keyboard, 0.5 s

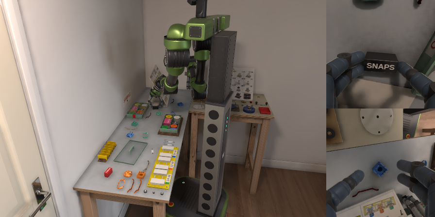R 220 737 2009, -7 94 -34, -18 -35 -92, 48, tips 0 -33 145, 12 32 146, -12 32 147. L -71 860 1906, 0 100 0, -100 0 -5, 47, tips 0 33 146, 12 -31 147, -12 -31 147. Base. Camera 893, 0 42 91, 100 1 0

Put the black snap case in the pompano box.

L> r18 x17 thumb 0 -8 -2 index 0 6 -1 middle 0 6 -1
